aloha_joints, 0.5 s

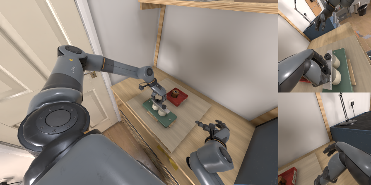R joints -2 40 -46 133 -33 -77 139, 492 -145 169, 70 41 -58, 50 -87 0, 85, tips 17 -4 124, 28 97 125, 6 97 124, -13 40 67. L joints 73 74 -96 96 -47 39 111, 516 151 129, -1 1 -100, -22 98 1, 21, tips 17 -27 123, 25 -65 125, 6 -64 125, -13 -41 65. Torso joints 673. Base. Camera 116 43 638, 57 37 -73, 55 -84 0
[1.275, 1.300, -1.669, 1.677, -0.821, 0.686, 1.938, 0.22, 0.017, -0.027, 0.123, 0.025, -0.065, 0.125, 0.006, -0.064, 0.125, -0.013, -0.041, 0.065, -0.044, 0.703, -0.796, 2.314, -0.583, -1.345, 2.431, 0.88, 0.017, -0.004, 0.124, 0.028, 0.097, 0.125, 0.006, 0.097, 0.124, -0.013, 0.040, 0.067, 0.673, 0.000, 0.000, 0.000]

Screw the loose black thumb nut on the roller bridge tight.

[1.332, 0.923, -1.634, 1.196, -0.831, 1.481, 0.991, 0.05, 0.020, -0.055, 0.113, 0.024, -0.047, 0.119, 0.006, -0.050, 0.118, -0.013, -0.041, 0.060, -0.044, 0.704, -0.796, 2.315, -0.583, -1.345, 2.431, 0.88, 0.017, -0.004, 0.123, 0.028, 0.097, 0.125, 0.006, 0.097, 0.124, -0.013, 0.040, 0.067, 0.673, 0.000, 0.000, 0.000]
